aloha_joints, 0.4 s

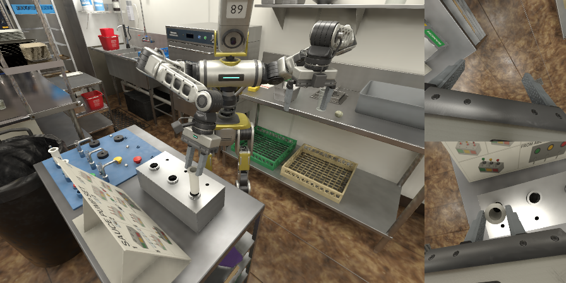R joints 115 19 -120 75 -81 78 94, 573 -164 228, 24 -24 -94, -70 -71 1, 38. L joints 133 37 -113 86 123 -97 44, 452 199 372, 0 0 -100, 0 100 0, 110. Torso joints 465. Base. Camera 1055 -130 646, -83 4 -55, 5 100 0
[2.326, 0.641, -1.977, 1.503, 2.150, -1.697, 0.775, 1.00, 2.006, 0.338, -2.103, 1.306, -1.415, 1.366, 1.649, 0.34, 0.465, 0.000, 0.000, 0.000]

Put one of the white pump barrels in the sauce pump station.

[2.326, 0.641, -1.977, 1.502, 2.149, -1.697, 0.775, 1.00, 1.991, 0.335, -2.115, 1.315, -1.436, 1.348, 1.667, 0.00, 0.465, 0.000, 0.000, 0.000]
